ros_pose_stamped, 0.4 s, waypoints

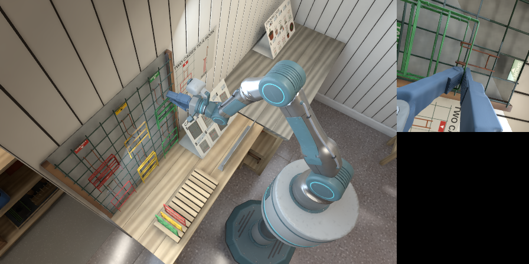R 748 9 557, 98 20 0, 0 0 100, 2. Base. Camera 254 536 1467, 27 -42 -87, -82 -57 2
pose: {position: {x: 0.7484, y: 0.0090, z: 0.5570}, orientation: {x: 0.449, y: 0.547, z: 0.548, w: 0.446}}
gripper: {position: 0.0017}
base: {forward: 0.0000, left: 0.0000, turn_left: 0.000}

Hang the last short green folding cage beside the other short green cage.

pose: {position: {x: 0.7563, y: 0.0089, z: 0.5434}, orientation: {x: 0.449, y: 0.547, z: 0.549, w: 0.445}}
gripper: {position: 0.0000}
